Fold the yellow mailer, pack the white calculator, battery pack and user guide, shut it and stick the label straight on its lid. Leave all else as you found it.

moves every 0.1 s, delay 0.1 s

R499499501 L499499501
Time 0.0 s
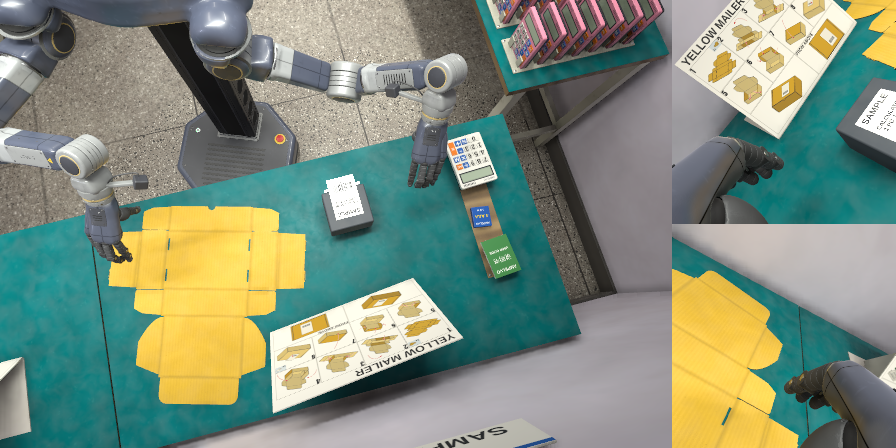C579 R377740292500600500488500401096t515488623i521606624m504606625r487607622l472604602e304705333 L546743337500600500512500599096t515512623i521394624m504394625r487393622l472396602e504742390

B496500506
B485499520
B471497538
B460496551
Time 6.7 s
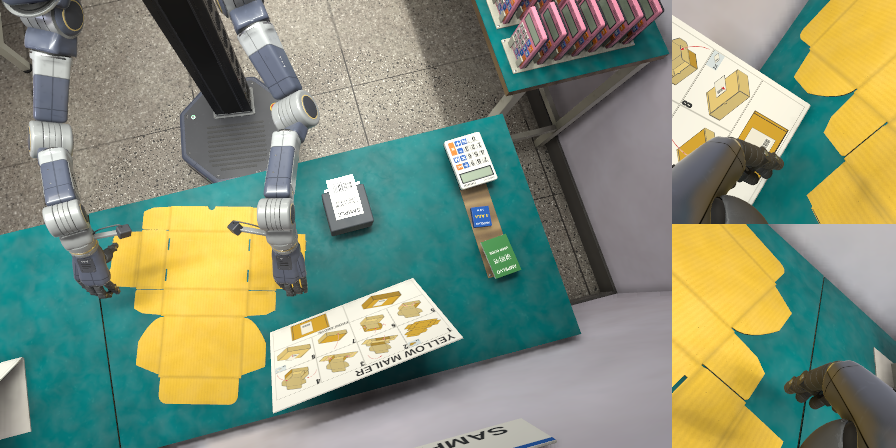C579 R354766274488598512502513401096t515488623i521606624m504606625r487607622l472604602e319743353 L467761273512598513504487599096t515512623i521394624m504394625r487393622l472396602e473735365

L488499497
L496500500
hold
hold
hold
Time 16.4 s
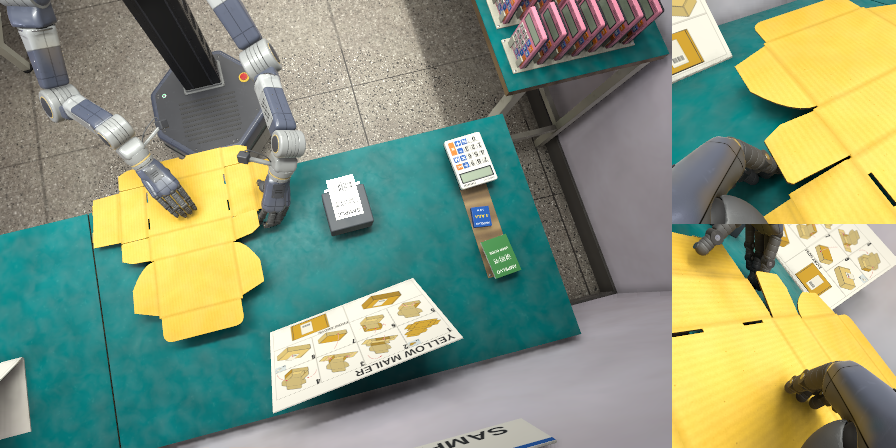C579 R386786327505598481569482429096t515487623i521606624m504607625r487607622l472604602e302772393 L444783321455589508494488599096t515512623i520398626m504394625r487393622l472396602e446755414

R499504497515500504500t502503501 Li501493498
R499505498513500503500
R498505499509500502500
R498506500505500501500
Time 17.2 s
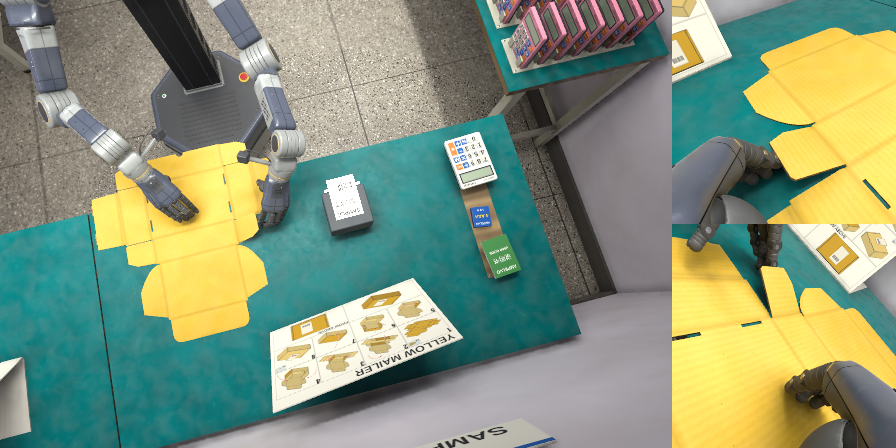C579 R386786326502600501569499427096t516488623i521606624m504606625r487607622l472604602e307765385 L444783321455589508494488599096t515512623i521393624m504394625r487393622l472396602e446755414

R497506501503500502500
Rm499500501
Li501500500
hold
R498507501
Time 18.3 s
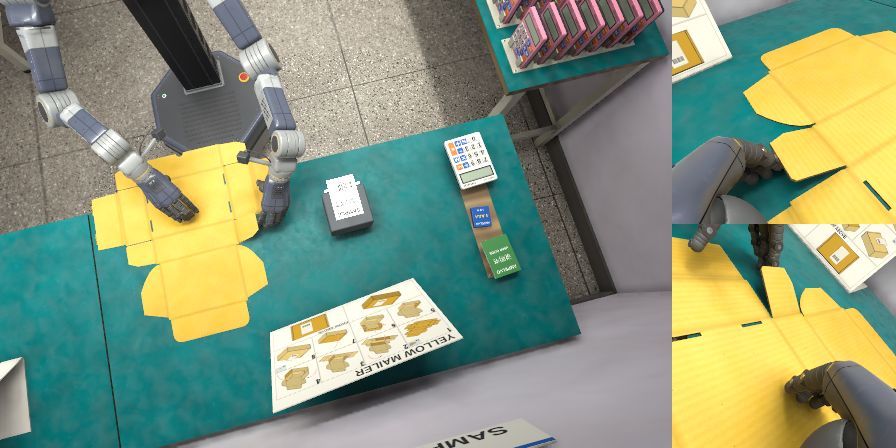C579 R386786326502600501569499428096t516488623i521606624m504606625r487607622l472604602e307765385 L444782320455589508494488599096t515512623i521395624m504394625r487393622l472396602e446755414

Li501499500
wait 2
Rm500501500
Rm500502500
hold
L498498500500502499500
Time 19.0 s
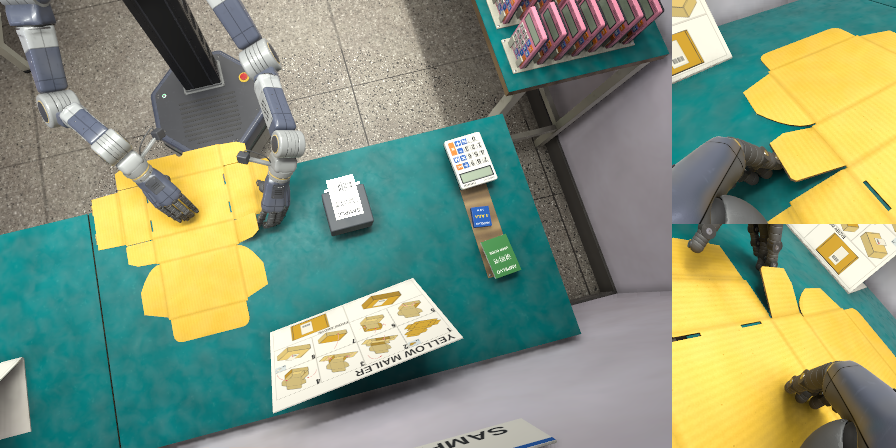C579 R386786326502600501569499427096t516488623i521606624m504606626r487607622l472604602e307765385 L444782320455589508494488599096t515512623i521394624m504394625r487393622l472396602e446755414

L494490499499507496500
L490482498498513492500
Rm500502500 L487482497498515490500
L487485496498515489500
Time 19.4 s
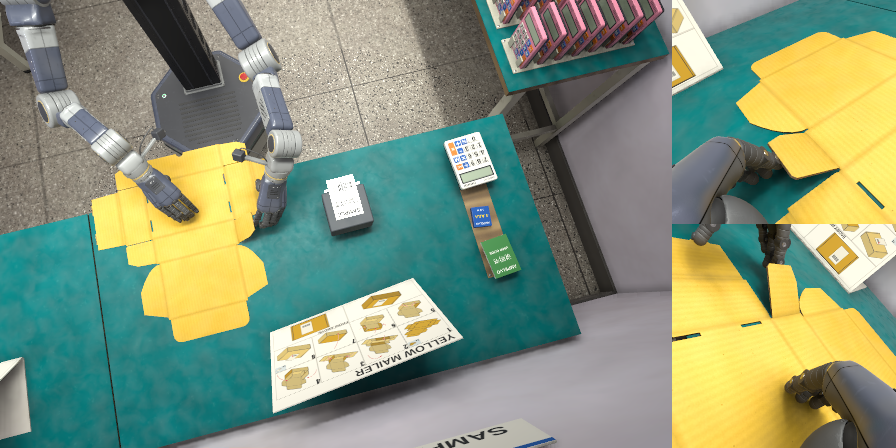C579 R386786326502600501569499427096t516488623i521606624m504606626r487607622l472604602e307765385 L442779320462592511503490599096t515512623i521394624m504394625r487393622l472396602e446752412

Rm500502500 L487489496497515488500
L487492495496515487500e499490493
L487494495495515488500
L486496495495515489500
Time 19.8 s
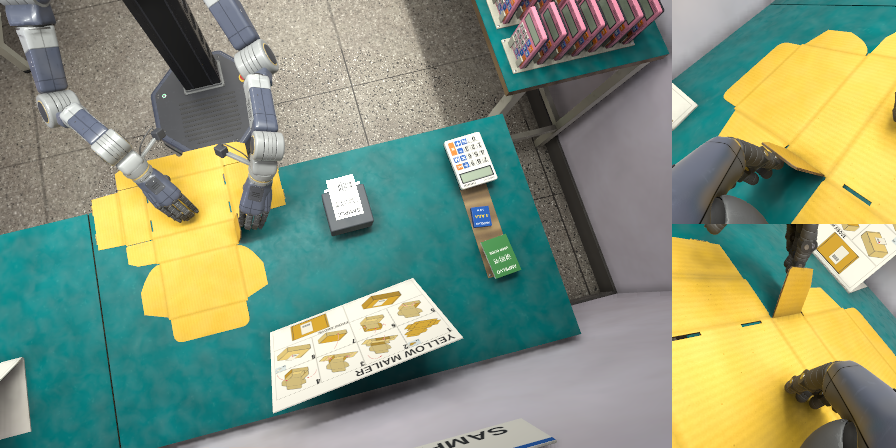C579 R386786326502600501569499427096t515488623i521606624m504606625r487607622l472604602e307765385 L438774318482598513524492597096t515512623i521394624m504394625r487393622l472396602e446747408

R498506501 L486498494494515489500
Rm499502501 L486500494494514490500
L486502495493515490500
L486504495493515491500
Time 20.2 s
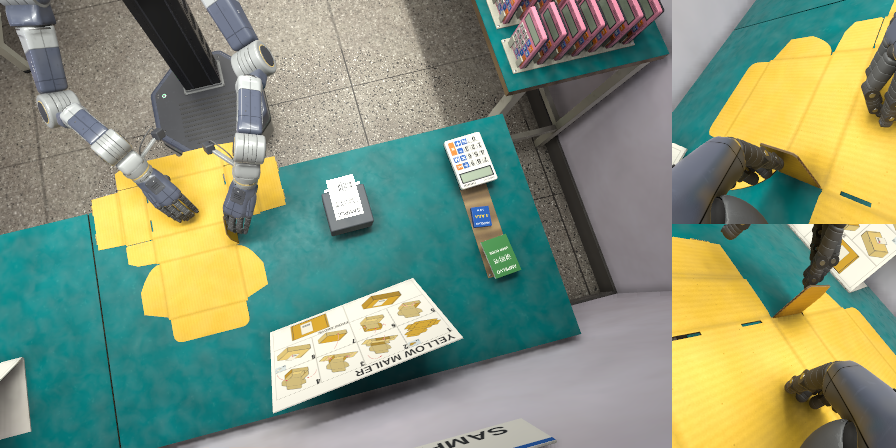C579 R386786326502600501569500427096t515488623i521606624m504606625r487607622l472604602e307765385 L433773315501600506544494590096t515512623i521395624m504394625r487393622l472396602e444746406

L487507495492515491500
Rm500502501 L487510494492515492500
L487515494492516493500
L487519494492517495500i500499499
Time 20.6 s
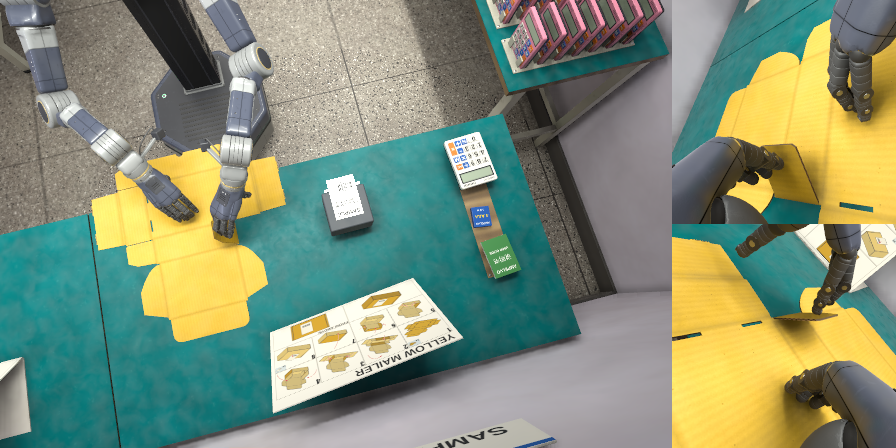C579 R386786326502600501569500427096t515488623i521606624m504607625r487607622l472604602e307765385 L427776312514599493562497578096t515512623i521395624m504394625r487393622l472396602e442749406

L490523495492517496500
L494521496492515496500
L498501499496509498500
L500477504501503501500
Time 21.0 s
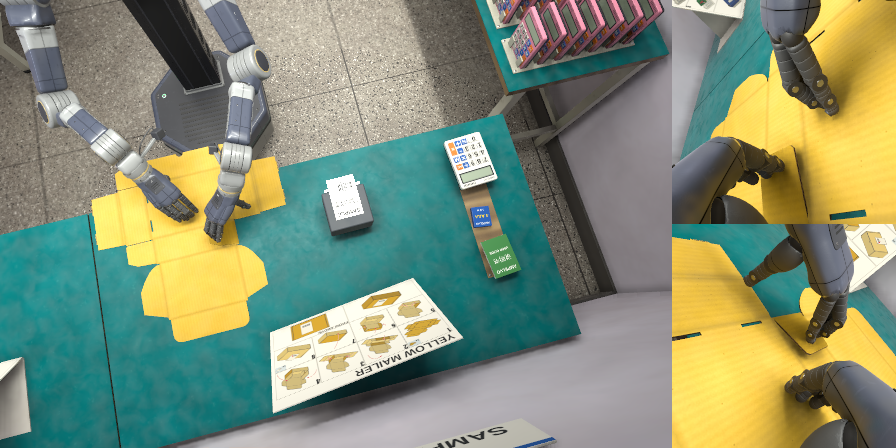C579 R386786326502600501569500427096t515488623i521606624m504606626r487607622l472604602e307765385 L423784309518596477580500560096t515512623i521397625m504394625r487393622l472396602e440753408

L501464509504500505500i501495498
L501462515506498508500
L500464523506497512500i500496499
Rm499502500 L500470531506496515500i500497499e513504510
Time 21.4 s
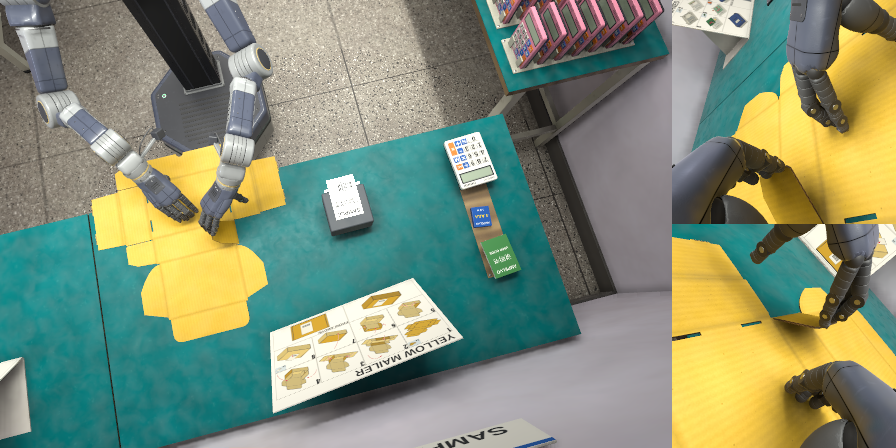C579 R386786326502600501569500427096t515488623i521606624m504606626r487607622l472604602e307765385 L423770314509598482580504560096t515512623i521397625m504394625r487393622l472396602e443750407

L503478540505496516500
L505486543504496515500
L504494528503497510500
L501498510
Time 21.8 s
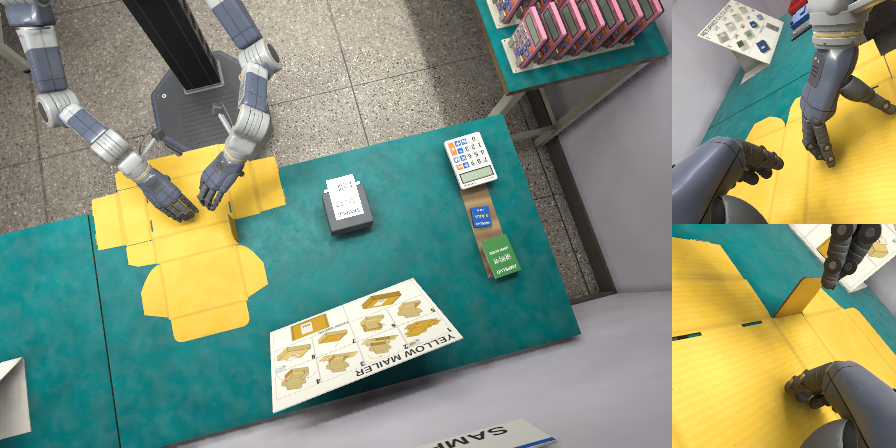C579 R386786326502600501569500427096t515488623i521606624m504606625r487607622l472604602e307765385 L423761329490599487575516564096t515512623i521394624m504394625r487393622l472396602e447756414

hold
hold
hold
hold
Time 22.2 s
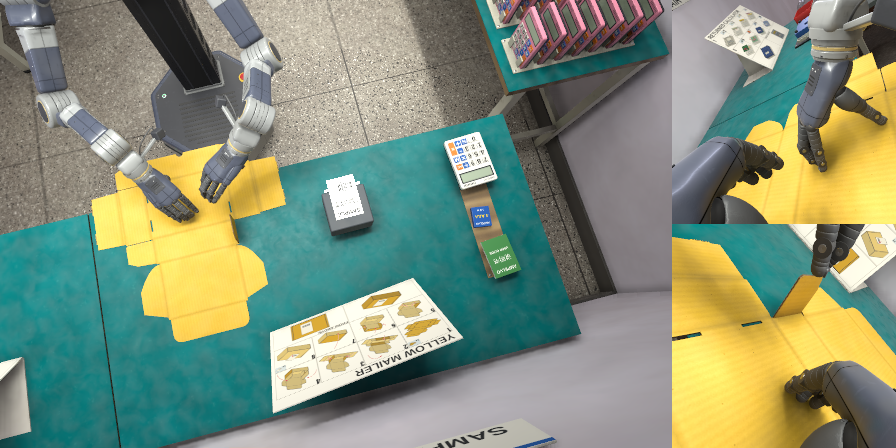C579 R386786326502600501569500428096t515488623i521606624m504607625r487607622l472604602e307765385 L423761332487598488574517565096t515512623i521394624m504394625r487393622l472396602e447757416

L500501500
Rm500502501 L500501499
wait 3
Rm500502500 Lt500501500i500498500
Lt500507497i500492496m500496497r500498499
Lt498514492i500485491m500487492r500491495l500495497
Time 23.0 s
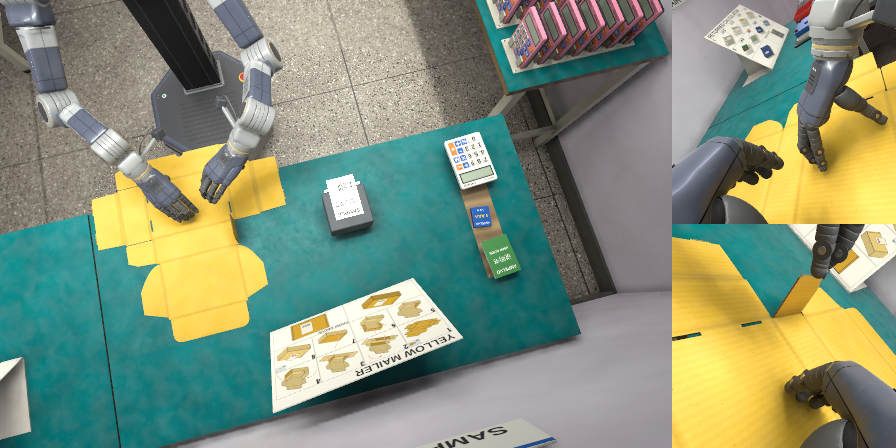C579 R386786326502600501569500427096t515488623i521606624m504606625r487607622l472604602e307765385 L423761331487598488574517565096t515513623i521394624m504394625r487393622l472396602e447757415

Lt501519488i500481487m500484489r500485491l499491494
Lt502517488i500482486m500484489r500484489l498484486
Lt500511491m500491493r500485488l498484484
Lt502505495i500494494m500492494r500491492
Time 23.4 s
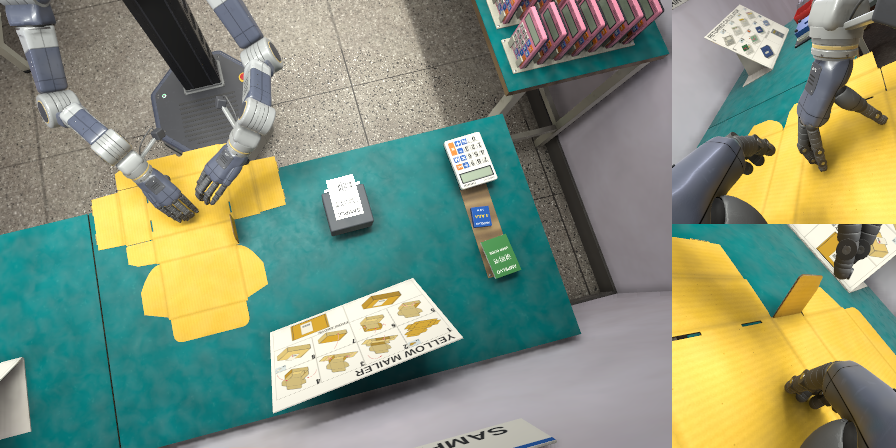C579 R386786326502600501569500427096t515488623i521606624m504607625r487607622l472604602e307765385 L423761331487598488574517565096t515531612i521376613m504378615r487379613l471387596e447757415

Lt499502498m500495496r500494495
Lt498500499r500498498l499497496
R498502501501498502500 L496502512499500503500t499500499l499497496
R498494501498493501500 L489506532498500508500
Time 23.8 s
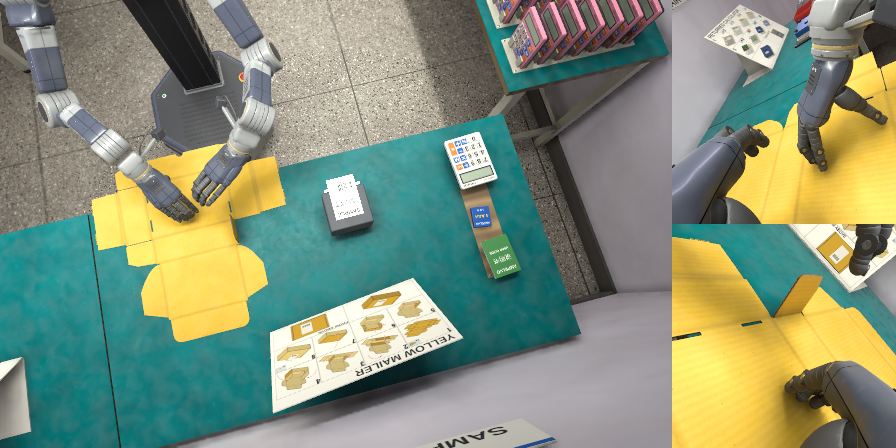C579 R386786326502600501569500427096t515488623i521606624m504607625r487607622l472604602e307765385 L423761331487598488574517565096t515536607i521370607m504370609r487369605l470378587e447757416

R499489500498489500500 L483511547498500511500
R500490499499486500500m500499500e496490492 L481514551497501512500
R500495498500484500500m500498500 L481517550497502513500
R500498496500483500500 L480521547497502514500
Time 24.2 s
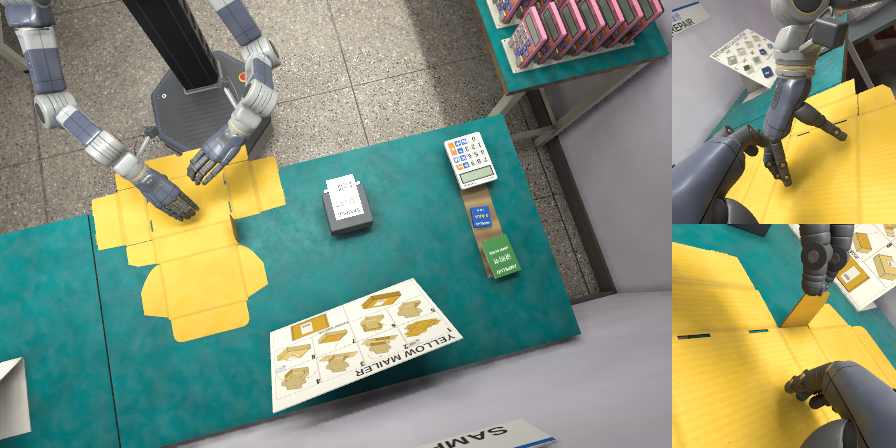C579 R386784326501600499579498439096t515488623i521606624m504608625r487607622l472604602e306763383 L417765348473595485570530564096t515536606i521370607m504369608r487369604l470378586e443772430

R501499496500483500500 L479525545497502514500
R501499497500483500500 L479528544496503515500
R501499497500483500500 L478530542495504515500
R501499497500483499500 L478532539494504515500
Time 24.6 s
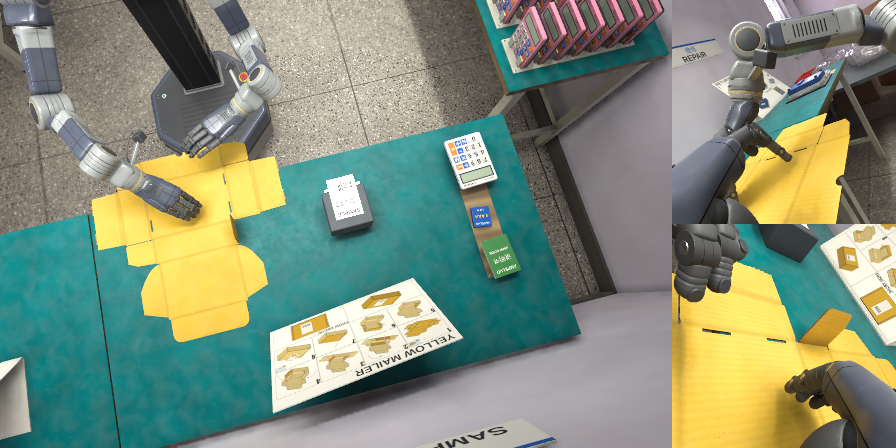C579 R387783324501600499592498461096t515488623i521606624m504607625r487607622l472604602e306759380 L408775368453586481564549560096t515536606i521370607m504369608r487369604l470377586e428786451

R501500496500483499500 L479536536494504514500
R501501496500484500500 L481541532494504513500
R501502497500484500500 L485545523495504510500
R501505497500483500500 L492547512498502505500
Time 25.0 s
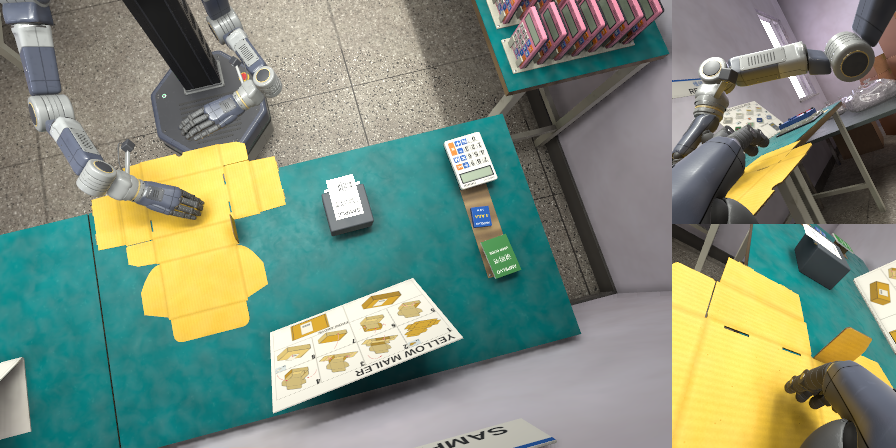C579 R387783322502600500599498486096t515488623i521606624m504607625r487607622l472604602e309754377 L398791384434572476554567551096t515536606i521370607m504369608r487369604l470377586e409789469

R501507496500483500500 L497545503
R502507497499483500500 L501540495500501500500
R501506498499487500500 L504528485
R500506499 L507513474
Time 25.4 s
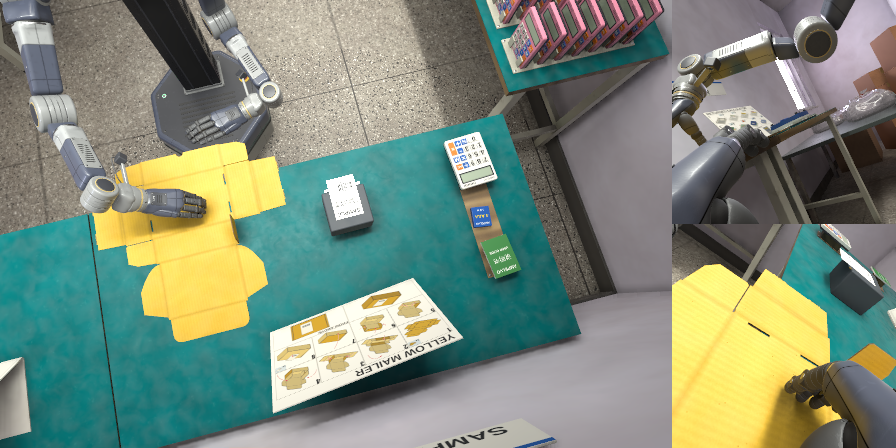C579 R388786321502600501599498512096t515488623i521606624m504607625r487607622l472604602e315748374 L396810385430567476552571548096t515536606i521370607m504369608r487369604l470377586e407789471

R499507501 L507498473
R499510501500500501500t499500500 L505486479
R498511501 L503479488
L502475494501499499500
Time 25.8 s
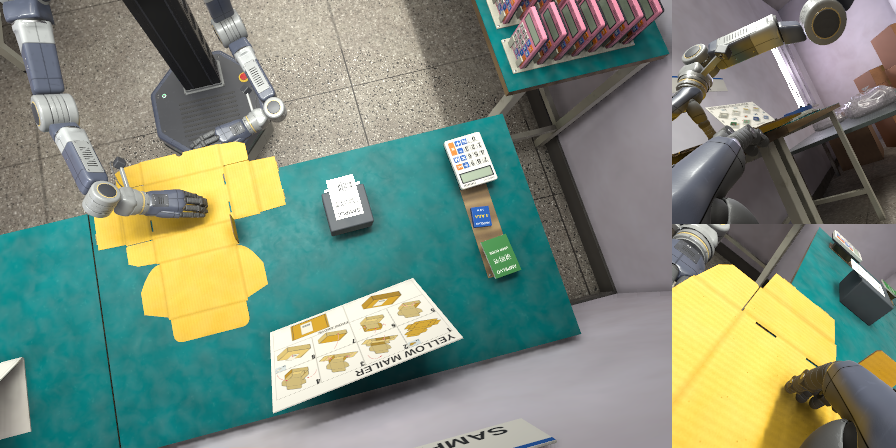C579 R388787320503600500599497517096t516487623i521606624m504606625r487607622l472604602e317747373 L398811375430568476552571548096t515536606i521370607m505370609r487369605l470377586e415789464

L503472496503499497500
Rt498501500m500502501 L504470497505499495500r500498498
Rt498502500m500502501 L504471495506500493500r501497497
L505473490506500493500r501496497l499496495
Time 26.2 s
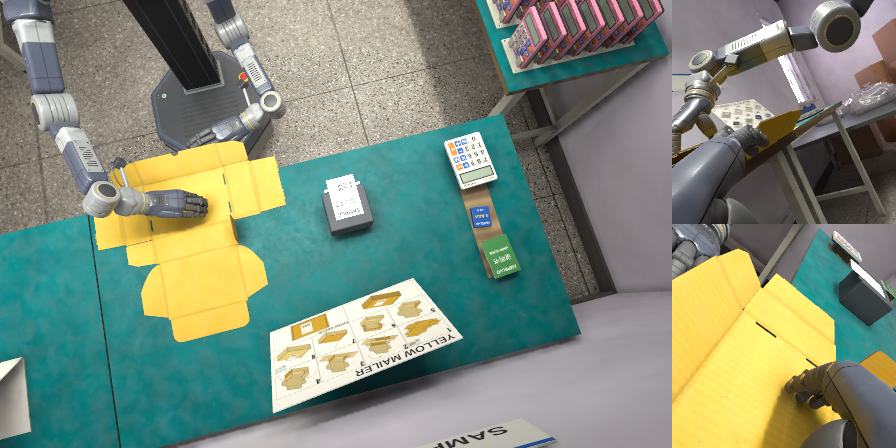C579 R389787320504600500599497517096t516487623i521606624m504605625r487607622l472604602e317747373 L400800374433571479555566551096t515536606i521370607m504370608r487372606l470378587e416789462

Rt498502501m500502501 L507476484505500494500l498494493
Rt498503501 L508480480504500494500e525494478
Rm501502501 L509486477505500494500r499501501l498493491
L511493474506499494500l498494492
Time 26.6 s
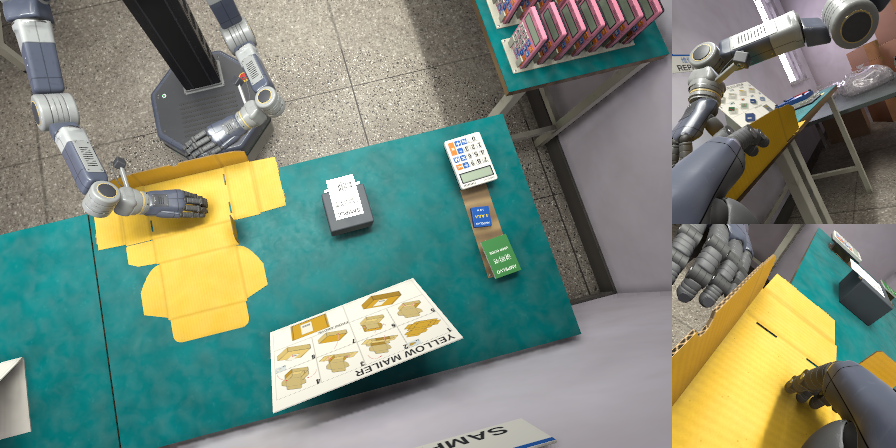C579 R388787320504600500599496517096t516487623i521606624m504606625r487607622l472604602e317747373 L402791368441579486561556556096t515536606i521370607m504370608r488368603l471378587e424787455

L510500474505499495500l498496495
L508508475503499497500l498496494
Rt497503500 L506510482
L503505491l499498497
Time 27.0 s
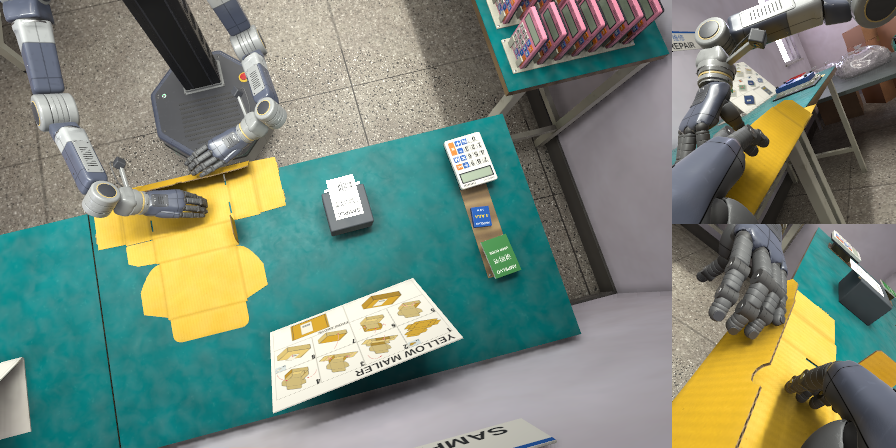C579 R388787320504600500599496517096t516487623i521606624m504606625r487607622l472604602e317747373 L406791358447584491565547559096t515536606i521370607m504370608r487369604l469374582e432783445

Ll500500501
R499511502 L501501499
Rt497504500 Ll499500500
Rt497505501 Ll499500500
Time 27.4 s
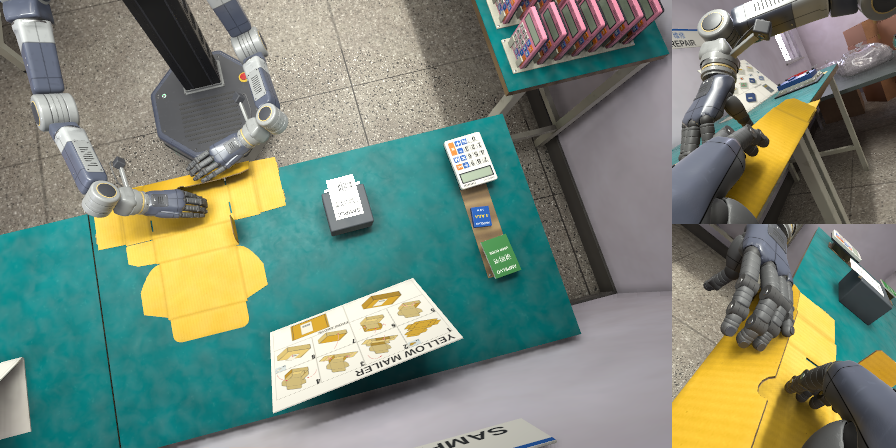C579 R388787320503600500599497516096t516488622i521606624m504607625r487607622l472604602e317747373 L407791356447584490565548559096t515536606i521370607m504370608r488369605l469373581e433783443

L500501501t500498502i500504503m500503502r499503502l501503504
Rt497506501 L498496510500499501500t500491508i500513510m500511509r500511509l503510512
L494490521499500503500t500488510i500513511m500512510r500512510l503511512
Rt497506501 L491488530497500504500t500490508i500513509m500512509r500512509l502511511
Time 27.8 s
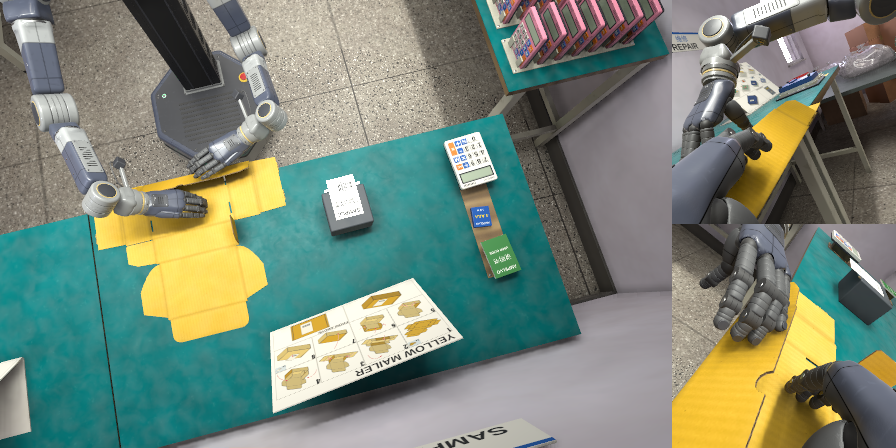C579 R388787320503600500599497516096t516487622i521606624m504607625r487607622l472604602e317747373 L406790358446583489564549559096t515531611i521378614m504376614r488376610l471379588e432783445

L490487533496500505500t500493504i500514508m500513508r500512508l500511509
Rm501500500 L492481529498499503500t500495502i500515507m500513507r500512507l500510508
Rt497505501 L495474521501497499500t500496502i500512505m500512505r500512505l500511507
L499470508505494494500t500496502i500505502m500511502r500511502l500509506
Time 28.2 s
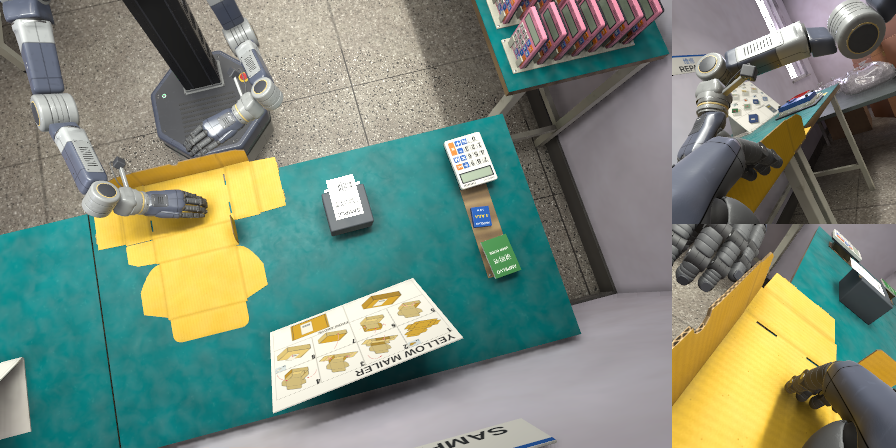C579 R388787320503600500599497516096t515488622i521606624m504607625r487607622l472604602e317747373 L402782371443580484561555558096t515521618i521395624m504392624r488391620l472392600e425787455

L503469497508492490500t500494504i500503501m500504501r500504501l500503502
L506469491509491488500t500492504i500502500m500504500r500504500
Rm501500501 L508471488510489488500t500491504l500502501
Rt496505501 L511474484511487492500t500497501i500502500m500501500
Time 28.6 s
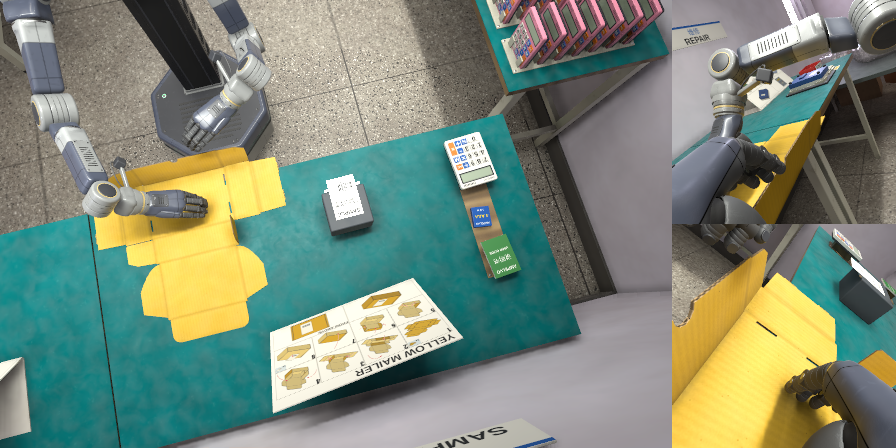C579 R388787320503600500599497516096t515488622i521606624m504607625r487607622l472604602e317747373 L404769369458590488560538571096t515514622i521400625m504400626r488399622l472397603e430785449

L514477480510486497500t500488503i500508501m500504500
L518480476509484500500t500497501i500500501m500500499
L521484471508483502500t500496501i500498500m500499500
L523487466507483503500m500498500
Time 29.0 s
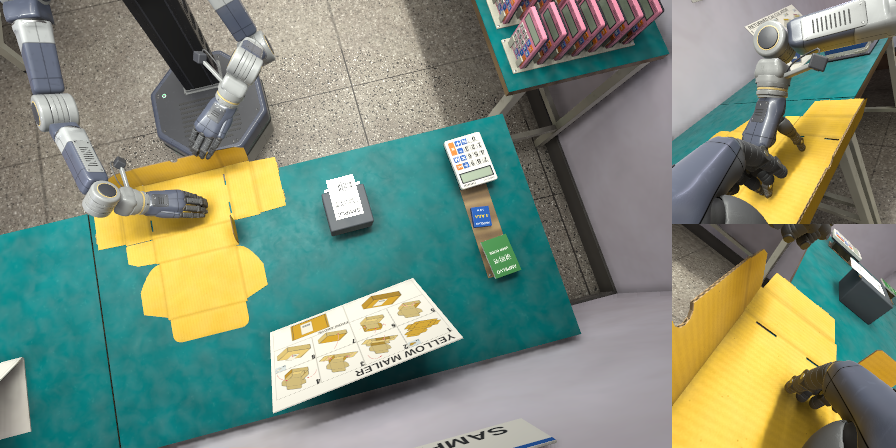C579 R388787320503600500599497516096t515487622i521606624m504607625r487607622l472604602e317747373 L411759360464593493543523587089t515506625i521402626m504402625r488400622l473402605e439777436

Rm501500502 L523489463506483503500
L523492459506482503500
L521495454505482503500e508479479
R499511502 L517500451504483503500
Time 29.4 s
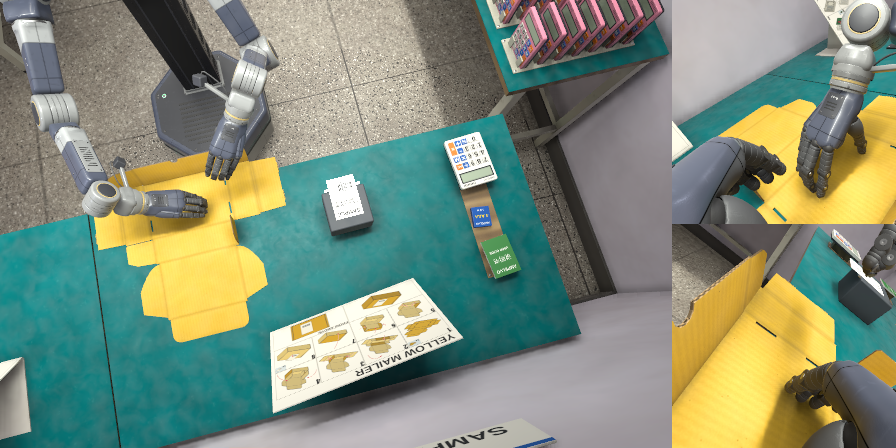C579 R388787320503600500599497516096t515488623i521606624m504607626r487607622l472604602e317747373 L421755343462592493518515597090t515505625i521401626m504400625r488400622l473402605e443769426

L514505449503484503500
L512512448502485503500
L510518449501486504500
L507523451500488504500
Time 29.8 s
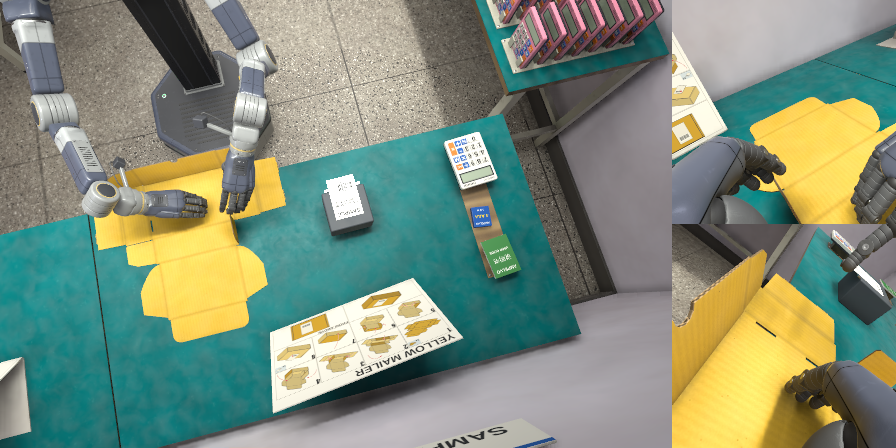C579 R388787320504600500599497516096t515488623i521606624m504607626r487607622l472604602e317747373 L427758320459591488494510599090t515505625i521401626m504400625r488400622l473402605e444760416

Rm500499500 L504526453499490503500
L501520469499493502500
L500509489499497500500
hold
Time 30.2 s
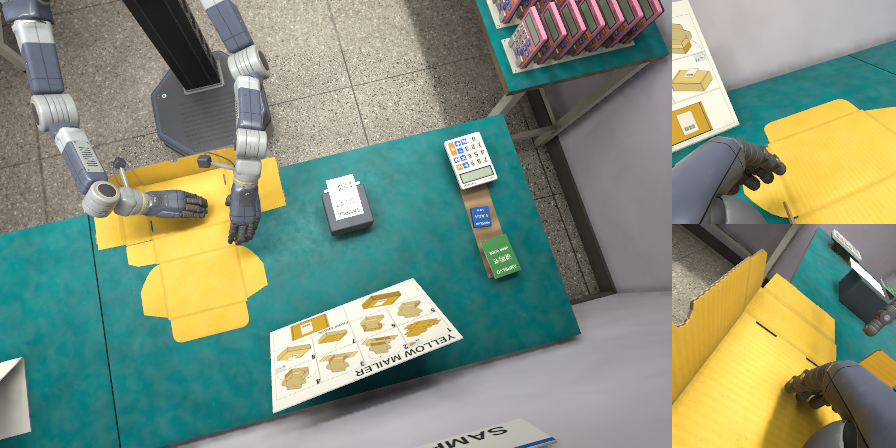C579 R388787320503600500599497516096t515488623i521606624m504607625r487607622l472604602e317747373 L428766304457589483481509598090t515505625i521401626m504400625r488400622l473402605e439755409

hold
Rt497504500
hold
hold
Rt496505500
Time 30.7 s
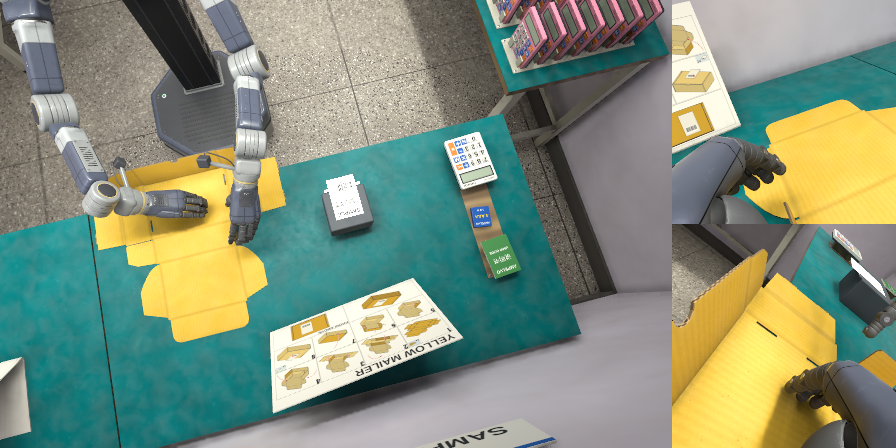C579 R388787320503600500599497516096t515488622i521606624m504607625r487607622l472604602e317747373 L428766304457589483481510598090t515505625i521401626m504400625r488400622l473402605e439755409

hold
Rt497505501m501498502
hold
L501511498
L501530496499501500500
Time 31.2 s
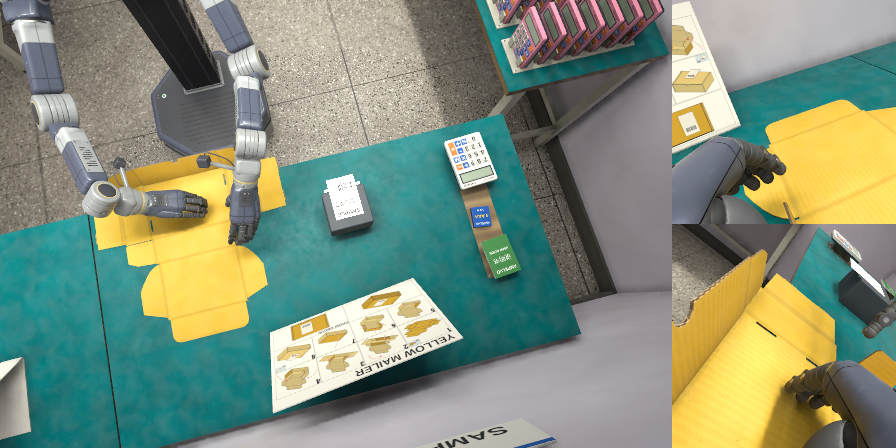C579 R388787320504600500599497516096t515488622i521606624m504606626r487607622l472604602e317747373 L428768303457589483481510598090t515505625i521401626m504400625r488400622l473402605e439756410

L500541499
L499540504
L498526509499500500500
L497508515497501499500
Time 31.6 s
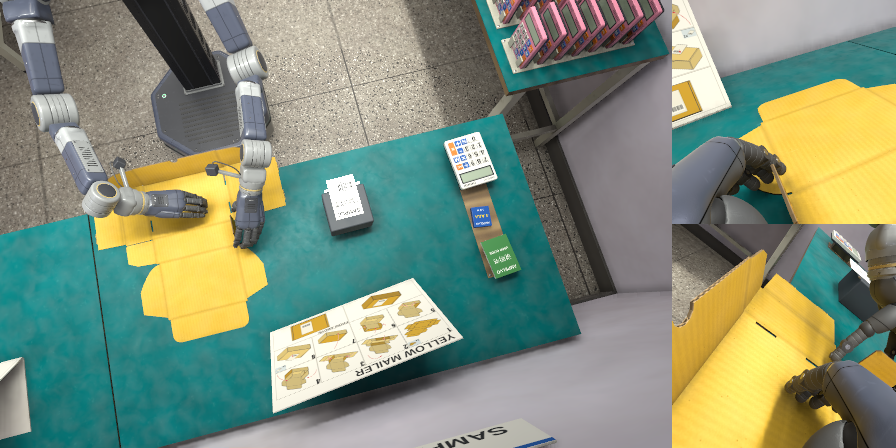C579 R388787320504600500599497516096t515488622i521606624m504606626r487607622l472604602e317747373 L428783304457589482482511598090t515505625i521401626m504400625r488400622l473402605e437760413

L497494518495504496500
Rm500499501 L498487518492507494500i500504501e506512516
L499486519491509493500i500509502
L498487522490511492500i501511503
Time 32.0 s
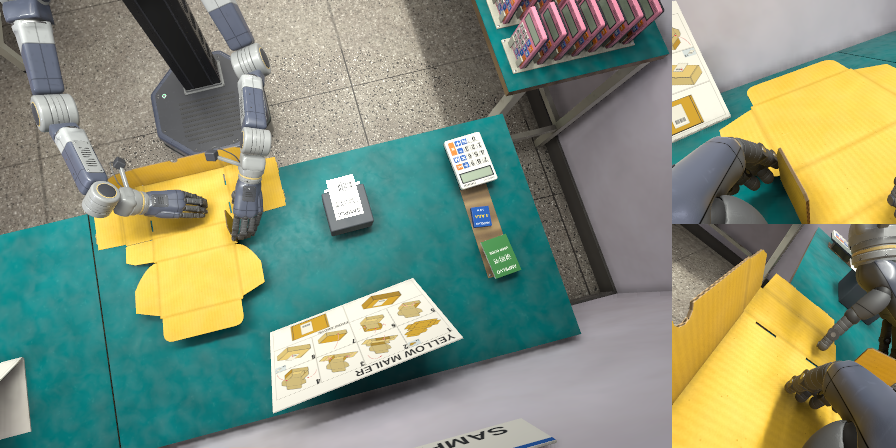C579 R388787320503600500599497516096t515488622i521606624m504606626r487607622l472604602e317747373 L428780311462589476490522597093t515505625i520394624m504400625r488400621l473402605e438767419

Rm500499500 L498490523490512492500i501505501
L499495523490512493500i500499500
Rt499505500 L499500523490512494500
Rt499505501 L499504523490512494500
